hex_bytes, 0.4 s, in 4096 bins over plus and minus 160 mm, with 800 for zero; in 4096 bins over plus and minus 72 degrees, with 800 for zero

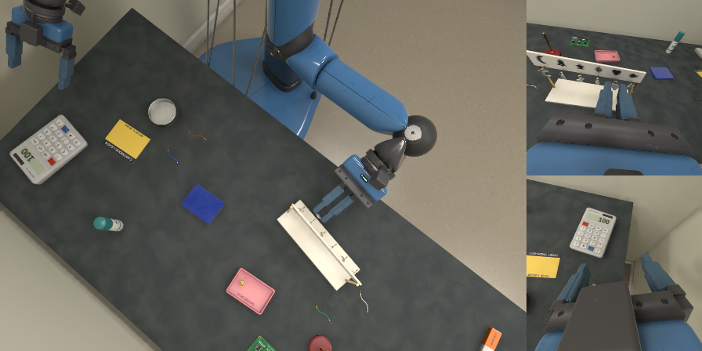R -469 724 365, -40 69 -60, -91 -21 36, 94. L 123 740 71, -70 42 -58, -64 0 77, 13. Base. Camera 832, 0 98 19, 100 0 0

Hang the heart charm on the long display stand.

8008008008008008000007D6801855800800800E6C800800800
